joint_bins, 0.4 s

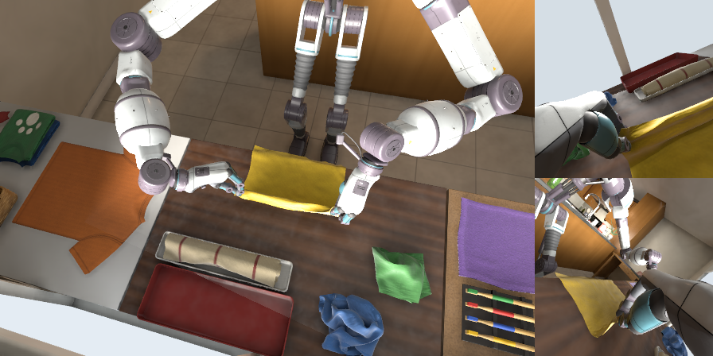R joints 97 45 -84 76 143 -75 -107, 720 -151 868, -4 47 -88, -45 78 43, 0, tips 20 53 153, 31 66 156, 6 61 155. L joints 63 47 -43 117 34 -71 56, 719 166 865, 7 -20 -98, -100 -1 -6, 0, tips 21 -48 154, 31 -62 155, 6 -58 153. Torso joints 435. Base. Camera 1101 118 1812, -42 -17 -89, -26 96 -7

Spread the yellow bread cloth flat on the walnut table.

128 113 128 100 129 118 119 0 128 128 128 128 128 128 128 128 128 141 117 124 101 144 122 114 0 128 128 128 128 128 128 128 128 128 128 128 128 128
